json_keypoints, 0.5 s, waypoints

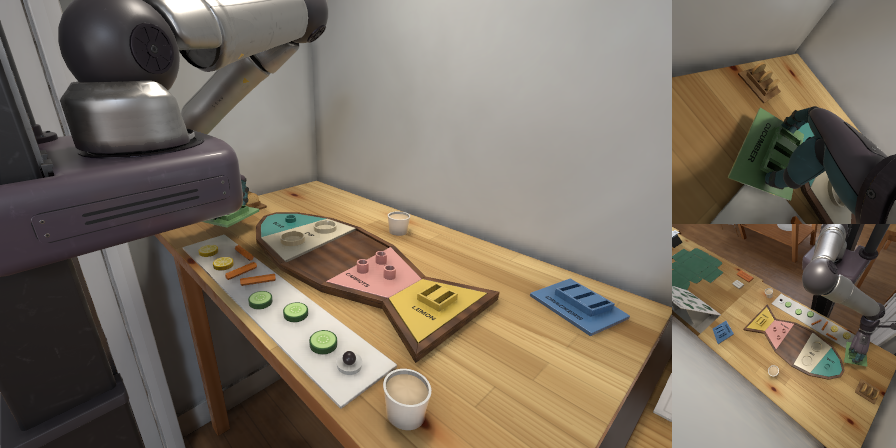R 305 370 70, 0 0 -100, 94 34 0, 71, tips 15 3 125, 24 89 126, 6 89 125, -10 42 56, -22 42 51. Base. Camera -48 -497 413, 58 70 -40, 76 -65 -2
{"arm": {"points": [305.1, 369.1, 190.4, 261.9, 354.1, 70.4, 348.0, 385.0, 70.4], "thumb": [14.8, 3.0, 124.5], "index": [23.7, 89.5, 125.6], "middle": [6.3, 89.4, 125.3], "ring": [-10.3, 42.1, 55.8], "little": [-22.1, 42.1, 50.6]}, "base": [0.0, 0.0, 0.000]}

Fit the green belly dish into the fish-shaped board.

{"arm": {"points": [341.8, 217.8, 194.6, 318.4, 187.1, 74.6, 364.2, 249.0, 74.6], "thumb": [15.5, 27.3, 123.0], "index": [22.4, 77.2, 125.6], "middle": [5.5, 76.3, 123.2], "ring": [-10.1, 41.9, 56.0], "little": [-21.6, 41.7, 50.9]}}
